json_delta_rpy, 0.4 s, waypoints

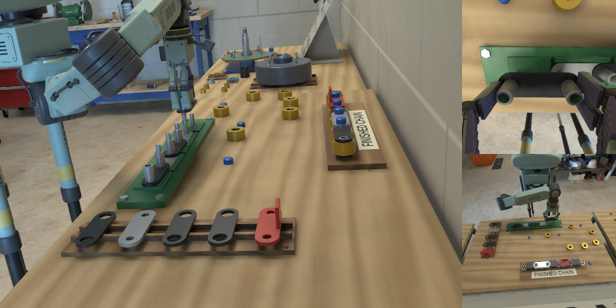R 493 130 96, 1 0 -100, 11 -99 0, 94. Base. Camera 933 -1031 380, -26 90 -33, 96 25 -9

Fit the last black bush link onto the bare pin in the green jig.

{"arm": {"position": {"x": -0.7, "y": -0.5, "z": -39.4}, "grip": 0.68}, "base": {"forward": 0.1, "left": 0.0, "turn_left": 0.0}}
